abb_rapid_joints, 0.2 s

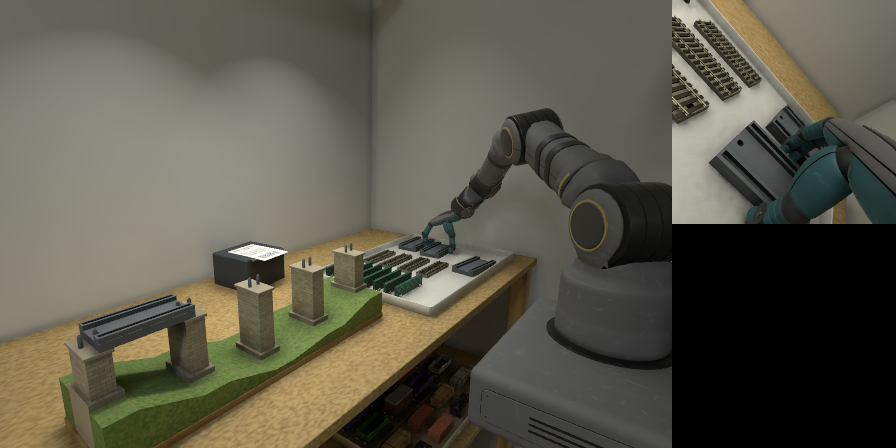R joints 43 60 -14 61 59 49 -86, 508 -390 859, 3 0 -100, 100 3 3, 58, tips 13 3 105, 18 74 105, 3 74 105. Torso joints 539. Base. Camera 6 622 1181, 64 -74 -23, -76 -65 -1
MoveAbsJ [42.9,59.6,-13.7,60.6,58.9,48.6,-85.5], vmax, fine, tool0;
g_MoveTo 58.3;
Set_thumb [13.2,3.3,104.6];
Set_index [17.8,74.2,105.3];
Set_middle [3.3,74.2,105.4];
Set_torso [538.8];
Set_base [0.0,0.0,0.0];

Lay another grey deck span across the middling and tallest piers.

g_MoveTo 50.3;
Set_thumb [12.2,7.2,104.6];
Set_index [17.8,69.3,105.3];
Set_middle [3.3,69.3,105.4];
Set_base [-0.2,0.1,0.0];
